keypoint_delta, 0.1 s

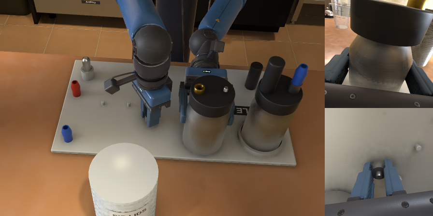R 6 708 571, 0 100 0, -49 0 87, 22. L 130 640 521, -3 9 -100, -100 0 3, 91. Camera 736, 4 76 65, 100 -5 0

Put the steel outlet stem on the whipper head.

R500491500495499510505499490 L500503500510502500491503501
